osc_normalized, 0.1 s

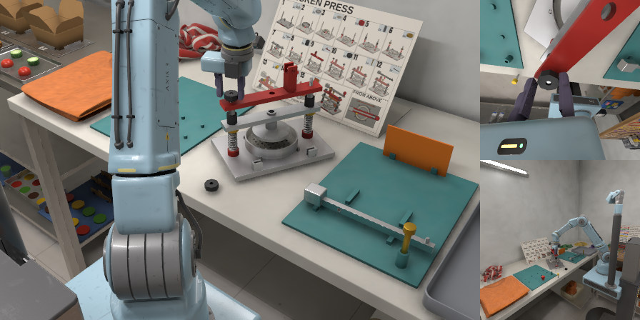R 519 213 1035, 2 1 -100, 37 -93 0, 38. Base. Camera -248 -421 1580, 62 51 -59, 63 -78 -2

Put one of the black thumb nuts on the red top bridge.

[0.000, 0.000, 0.000, 0.000, 0.000, 0.000, -0.14, 0.000, 0.000, 0.000]
